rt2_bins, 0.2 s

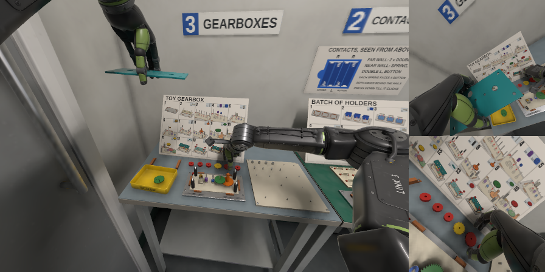R 513 -346 28, 2 -3 -100, 92 -39 2, 50, tips 15 14 124, 24 79 125, 6 79 125, -10 41 66, -22 39 59. L 525 -85 394, -1 0 -100, -90 43 1, 76, tips 15 -2 125, 21 -95 126, 4 -93 125, -13 -93 122, -28 -96 107. Base. Camera 104 -41 446, 79 -37 -50, -42 -91 0

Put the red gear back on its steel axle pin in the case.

0 128 128 126 128 128 128 123 128 128 128 128 128 128 128 128 128 128 128 128 128 128 128 128 128 128 128 128 128 92 128 128 128 128 128 128 128 128 128 128 128 128 128 126 127 128 128 128
